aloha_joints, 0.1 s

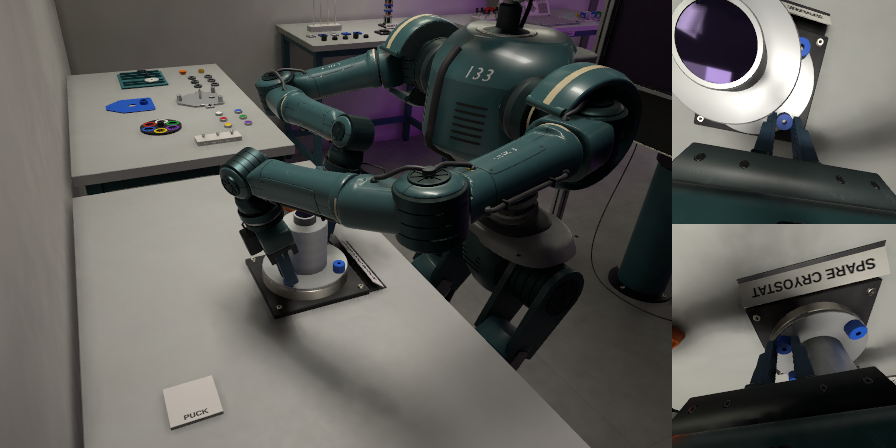R joints 73 27 -90 129 -123 96 99, 345 -56 56, 29 0 -96, -1 100 0, 21. L joints 85 16 -95 79 -79 90 -117, 444 38 56, -29 0 -96, -1 100 0, 21. Torso joints 402. Base. Camera 676 739 593, -36 -78 -51, -91 40 2
[1.475, 0.278, -1.661, 1.373, -1.378, 1.575, -2.042, 0.19, 1.281, 0.477, -1.577, 2.248, -2.152, 1.677, 1.729, 0.19, 0.402, 0.000, 0.000, 0.000]

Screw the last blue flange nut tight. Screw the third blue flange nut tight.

[1.474, 0.275, -1.659, 1.371, -1.380, 1.578, -2.050, 0.33, 1.276, 0.481, -1.575, 2.253, -2.160, 1.674, 1.738, 0.33, 0.402, 0.000, 0.000, 0.000]
